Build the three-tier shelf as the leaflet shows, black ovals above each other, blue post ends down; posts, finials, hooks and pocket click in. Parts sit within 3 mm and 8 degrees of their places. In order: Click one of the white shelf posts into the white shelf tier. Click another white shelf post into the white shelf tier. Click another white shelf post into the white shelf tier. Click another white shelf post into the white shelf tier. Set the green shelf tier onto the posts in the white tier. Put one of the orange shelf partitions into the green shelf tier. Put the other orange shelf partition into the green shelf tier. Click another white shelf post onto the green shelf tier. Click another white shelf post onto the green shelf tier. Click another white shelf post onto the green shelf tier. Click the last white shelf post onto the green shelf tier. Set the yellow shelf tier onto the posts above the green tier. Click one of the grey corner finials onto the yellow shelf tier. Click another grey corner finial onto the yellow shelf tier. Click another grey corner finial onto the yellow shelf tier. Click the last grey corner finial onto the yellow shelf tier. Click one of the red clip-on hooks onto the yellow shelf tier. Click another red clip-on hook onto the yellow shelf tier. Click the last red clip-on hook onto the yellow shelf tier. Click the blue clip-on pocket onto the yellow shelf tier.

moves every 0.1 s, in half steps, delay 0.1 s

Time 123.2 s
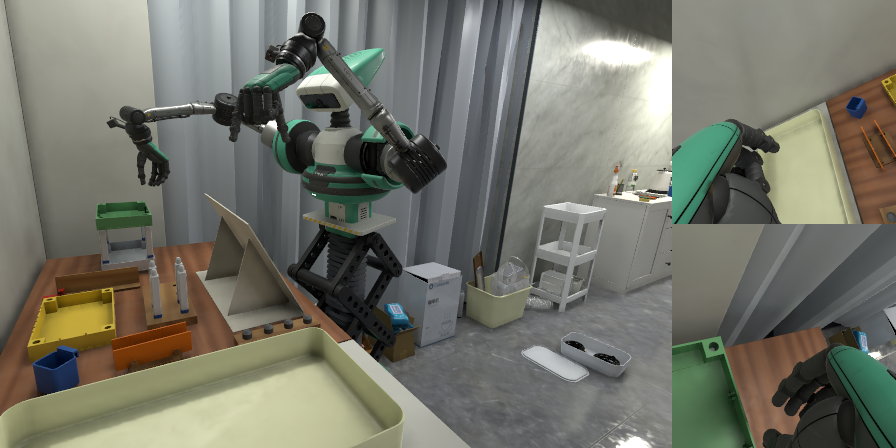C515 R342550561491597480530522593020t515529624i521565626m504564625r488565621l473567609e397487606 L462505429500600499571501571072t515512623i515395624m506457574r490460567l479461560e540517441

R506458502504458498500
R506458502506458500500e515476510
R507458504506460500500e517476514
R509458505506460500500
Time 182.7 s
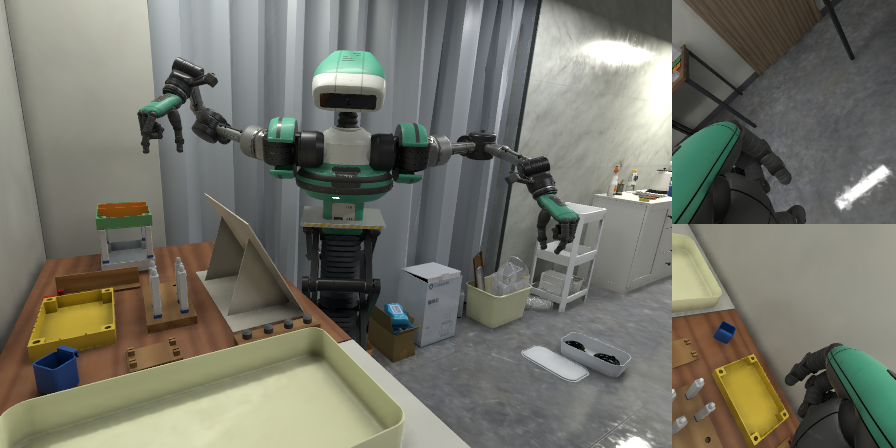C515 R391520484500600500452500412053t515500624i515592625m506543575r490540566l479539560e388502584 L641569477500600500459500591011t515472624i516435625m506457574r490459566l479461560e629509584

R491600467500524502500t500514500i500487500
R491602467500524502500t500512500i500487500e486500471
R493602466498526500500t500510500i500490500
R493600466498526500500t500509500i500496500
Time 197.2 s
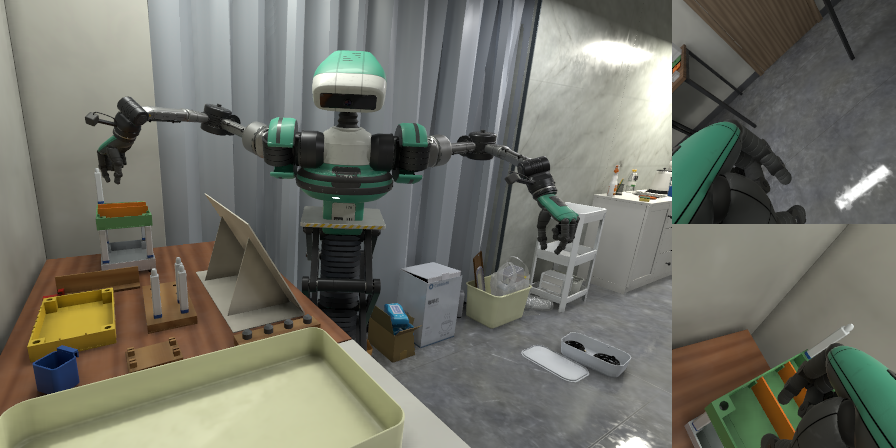C515 R336544521500600501411500546017t515524624i516570625m507543574r490540566l479539560e392497589 L642569477500600500459500591011t515472624i516435625m506457574r490459566l479461560e629509584

R581536426500466498500
R583536426498466500500e487512481
R583536428498466500500e484512477
R585536429500466498500e480514469
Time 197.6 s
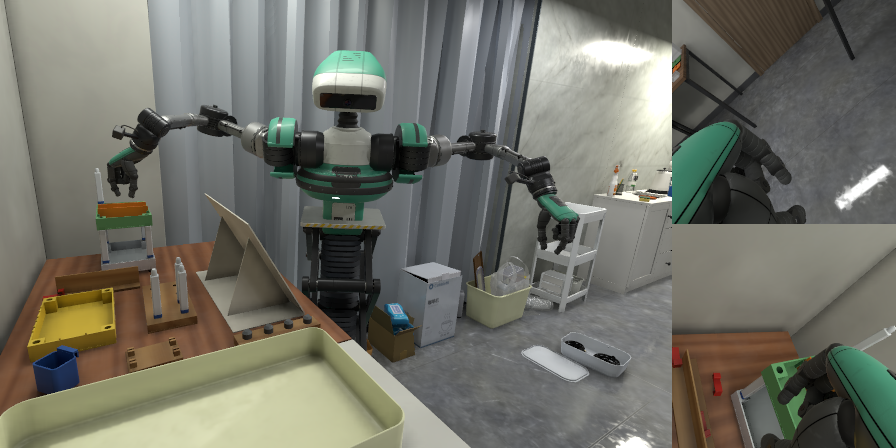C515 R353551506499600500403499524017t515524624i516570625m507543574r490540566l479539560e390498586 L642569477500600500459500591011t515472624i516435625m506457574r490459566l479461560e629509584

R585538431500464498500e479514465
R585540433500464500500e479516459
R585540433500464500500e478516453
R587540435500462500500e478520449
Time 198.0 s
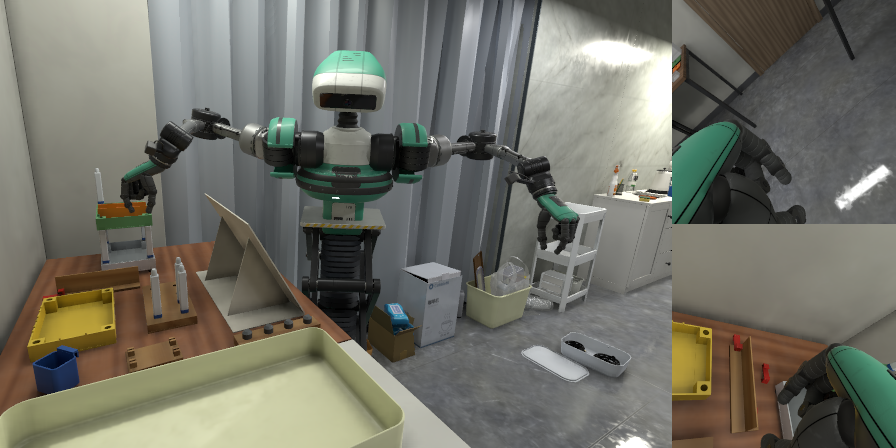C515 R370559493499600501400499500017t515524624i516570625m507543574r490540566l479539560e385501578 L641569477500600500459500591011t515472624i516435625m506457574r490459566l479461560e629509584

R588542437498462498500
R588546439498462498500
R584548444500462500500
R582550448500462500500
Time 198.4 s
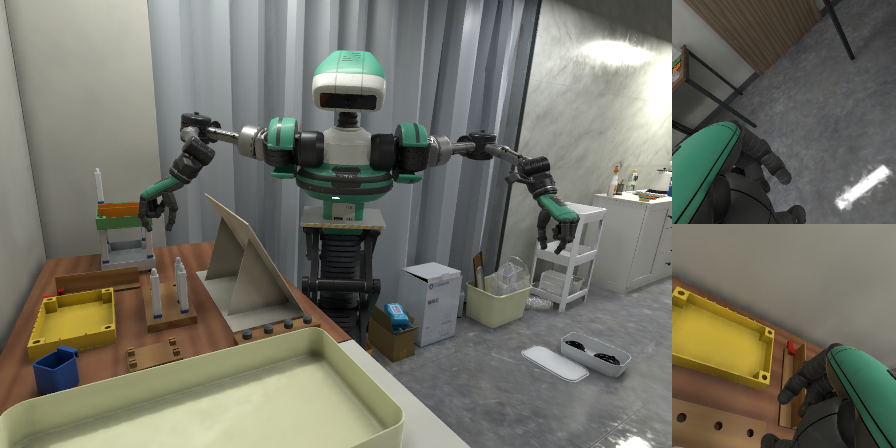C515 R388568480500600500404500473017t515524624i516570625m507543574r490540566l479539560e381505567 L642569477500600500459500591011t515472624i516435625m506457574r490459566l479461560e629509584

R569548457500466500500
R548544470498472500500
R525530486498482500500
R510514495
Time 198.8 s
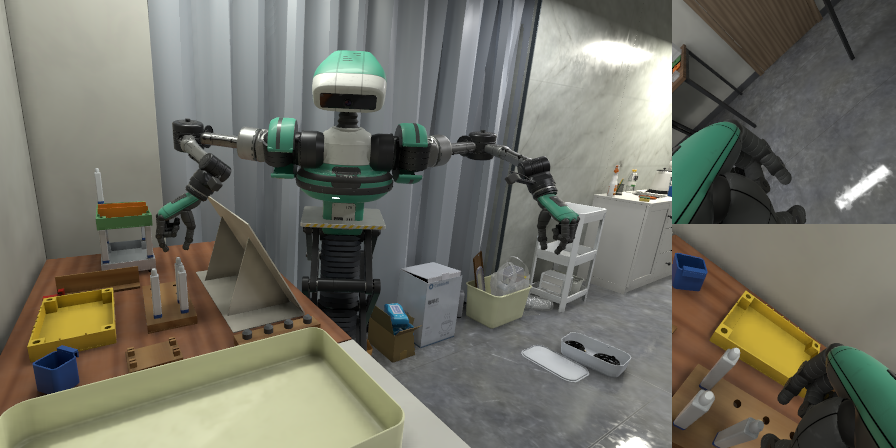C515 R400578473499600500412500453017t515524624i516570625m507543574r490540566l479539560e379511556 L642569477500600500459500591011t515472624i516435625m506457574r490459566l479461560e629509584

R502504500
hold
hold
R498512500
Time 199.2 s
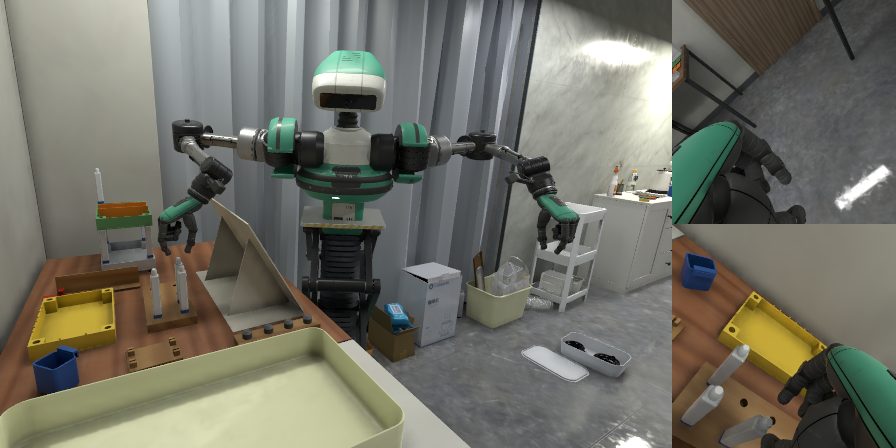C515 R401579472500600500413500451017t515524624i516570625m507543574r490540566l479539560e379511556 L642569477500600500459500591011t515472624i516435625m506457574r490459566l479461560e629509584

R498524500502500498500
R498528500
R498524500
R500514500500498500500
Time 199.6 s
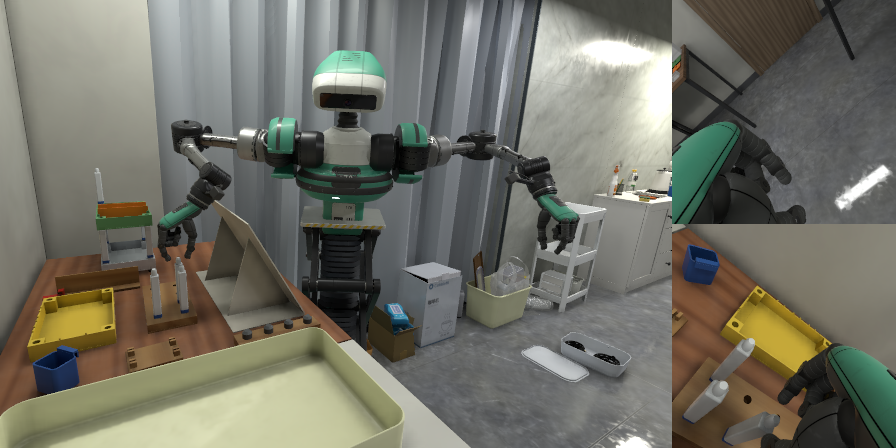C515 R401583472501600501413501451017t515524624i516570625m507543574r490540566l479539560e379512555 L641569477500600500459500591011t515472624i516435625m506457574r490459566l479461560e629509584

hold
hold
Rt500502500i500498500
Rt500505500i500495500
hold
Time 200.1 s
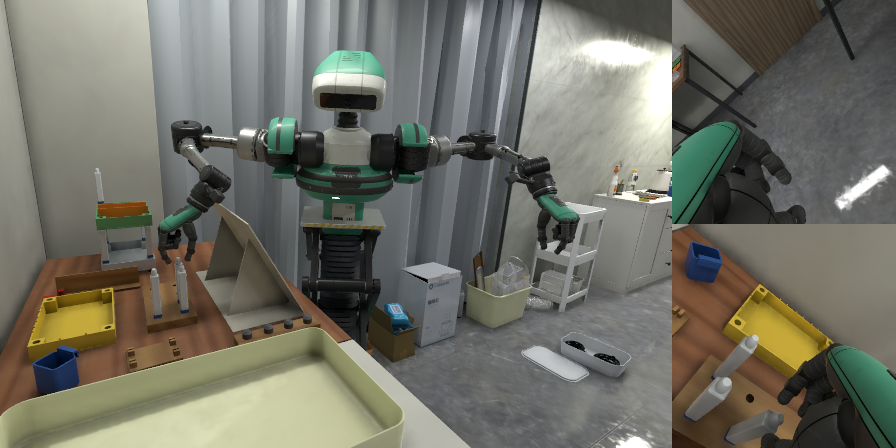C515 R401584472500600501413501450016t515525624i516569625m507543574r490540566l479539560e379512555 L642569477500600500459500591011t515472624i516435625m506457574r490459566l479461560e629509584

Rt500504500i500495500
Rt500504500i500495500
Ri500495500
Rt500504500i500495500
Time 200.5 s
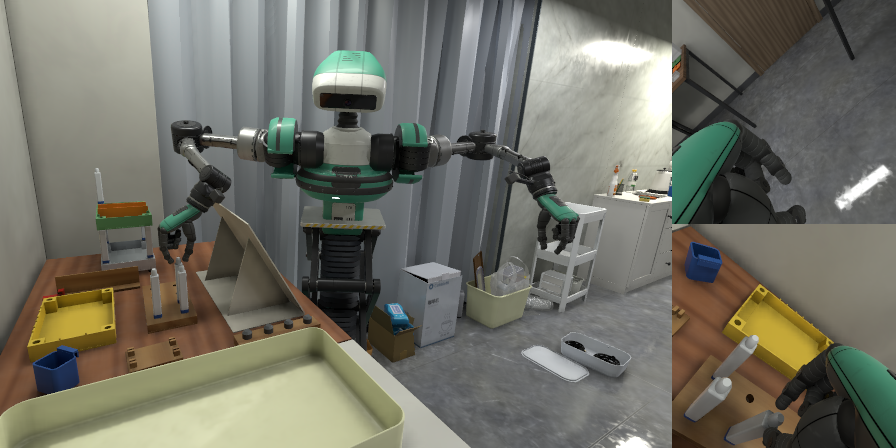C515 R401584472500600501413501450007t515531624i516563626m507543574r490540566l479539560e379512555 L642569477500600500459500591011t515472624i516435625m506457574r490459566l479461560e629509584

Rt499504500i500495500
Rt499504500i500495500
Rt500504500i501494500
Rt501503499i501496499
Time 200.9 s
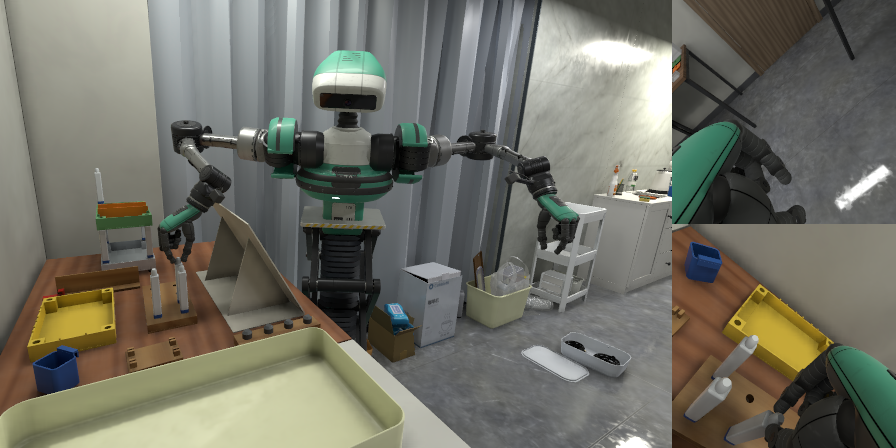C515 R401584472500600501413501450002t515534625i516558626m507543574r490540566l479539560e379512555 L642569477500600500459500591011t515472624i516435625m506457574r490459566l479461560e629509584

Rt501508497i501491496m500500498r500500498l500501498
Rt501514495i502487494m500500497r500500497l501500497
Ri502487495
Rt501514495i502487495m500500497r500500497l501500497
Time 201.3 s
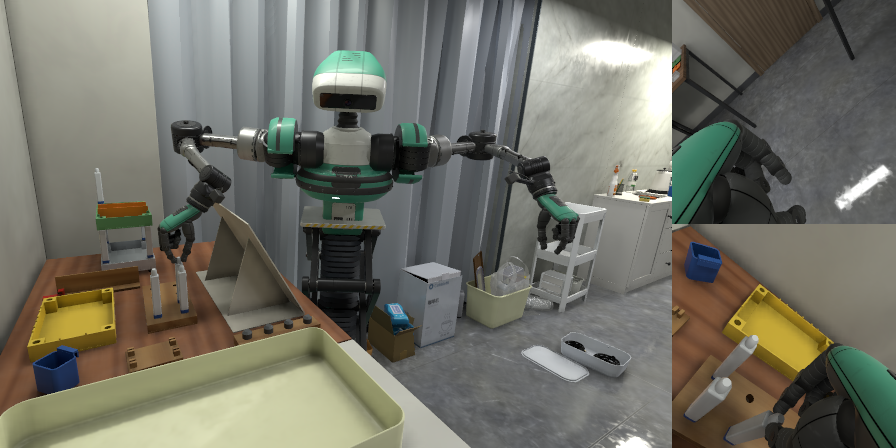C515 R401584472500600501413501450001t515535624i516557625m507544573r490540564l479539558e379512555 L642569477500600500459500591011t515472624i516435625m506457574r490459566l479461560e629509584

R500500500m500500497r500500497
Rm500500497l500500498
Rm500500497r500500497l500500498
hold
Rm500500497r500501497l500501498
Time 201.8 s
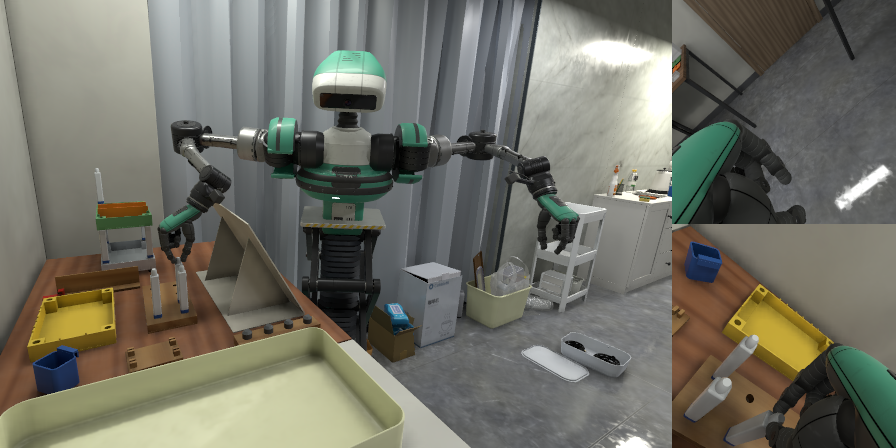C515 R401584472500600501413501450000t515535624i516557625m507544568r490540560l479539554e379512555 L642569477500600500459500591011t515472624i516435625m506457574r490459566l479461560e629509584

R500488500
R500466500500502500500m500500497l500501498
R496440506500508500500t502513496m500500497r499501499
R491418519500518500500
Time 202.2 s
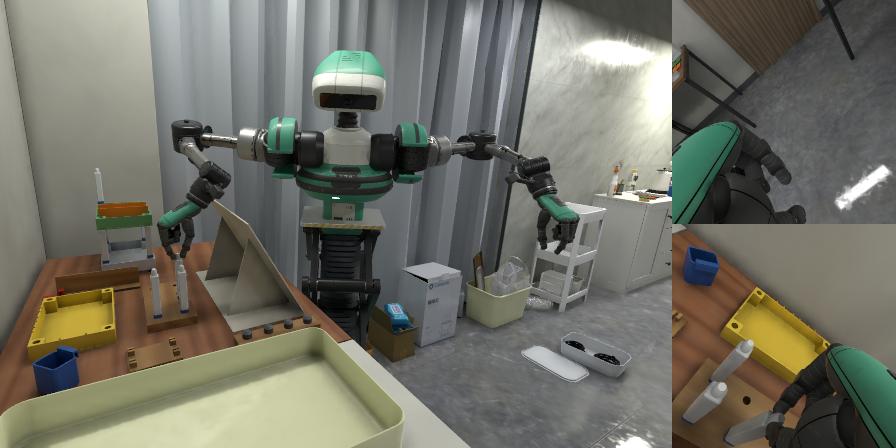C515 R401580472500600501413501451000t515535624i516557625m507544565r491541557l479540552e379512555 L641569477500600500459500591011t515472624i516435625m506457574r490459566l479461560e629509584

R483408535500528500500e504488532
R472408552500534500500m500501499r500501499l500501499
R463416567500534498500
R456426578502534498500
